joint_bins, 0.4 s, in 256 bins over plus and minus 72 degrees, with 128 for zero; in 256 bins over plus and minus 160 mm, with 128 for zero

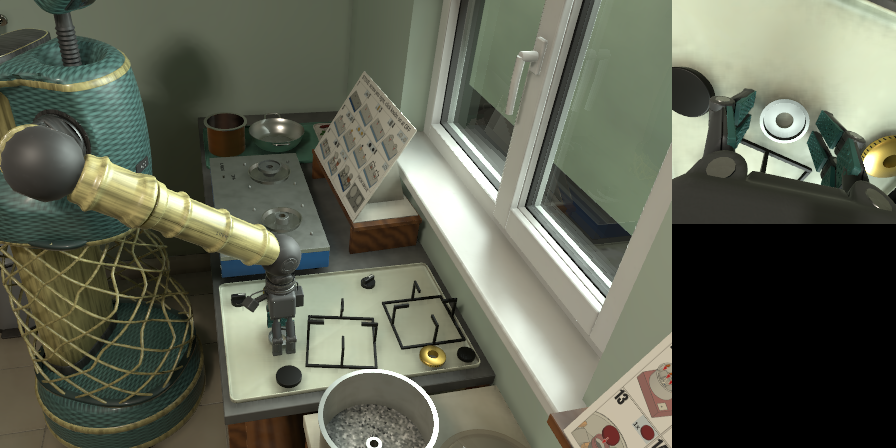R joints 130 43 27 110 -71 -51 18, 693 -327 26, 1 0 -100, -44 90 0, 78. Torso joints 555. Base. Camera 983 -1243 1006, -16 81 -57, 97 23 5

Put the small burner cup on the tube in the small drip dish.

128 128 128 128 128 128 128 109 128 128 128 128
